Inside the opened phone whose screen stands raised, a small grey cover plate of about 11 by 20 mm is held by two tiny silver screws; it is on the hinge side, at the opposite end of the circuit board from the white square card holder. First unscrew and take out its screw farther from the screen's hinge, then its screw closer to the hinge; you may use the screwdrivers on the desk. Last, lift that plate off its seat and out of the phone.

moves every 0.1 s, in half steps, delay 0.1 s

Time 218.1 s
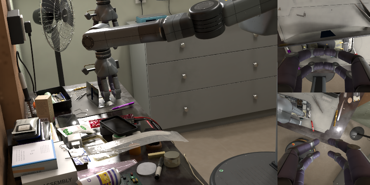C519 R454598705500600500437500577024t522478676i522522676m478522676r478478676e523551786 L456642654506600503472498596000t522510655i522493655m478492656r478508656e547562606

hold
hold
Lr500498498
Lm500502498
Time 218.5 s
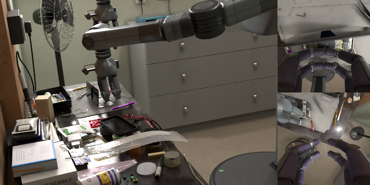C519 R454598705500600500437500577024t522478676i522522676m478522676r478478676e523551786 L456642654506600503472498596000t522510655i522493655m478492656r478508656e547562606

hold
hold
Lm500502499
hold
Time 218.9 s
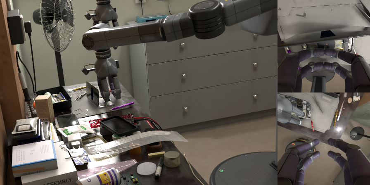C519 R454598705500600500437500577024t522478676i522522676m478522676r478478676e523551786 L456642654506600503472498596000t522510655i522493655m478492655r478508656e547562606

hold
hold
hold
hold
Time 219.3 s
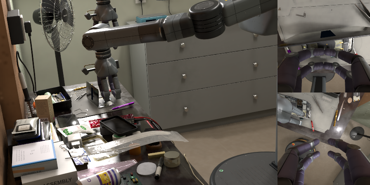C519 R454598705500600500437500577024t522478676i522522676m478522676r478478676e523551786 L456642654506600503472498596000t522510655i522493655m478492655r478508656e547562606

Lr500498499
hold
hold
hold
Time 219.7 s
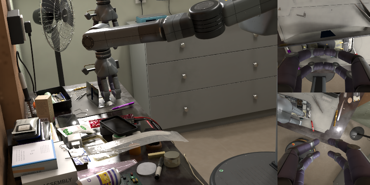C519 R454598705500600500437500577024t522478676i522522676m478522676r478478676e523551786 L456642654506600503472498596000t522510655i522493655m478492655r478508656e547562606

hold
L500500500499500502500m500501499r500499499
L499500502499500504500t500502500i500498500m500497500r500503500
L499500502t500506500i500492500m500491500r500509500
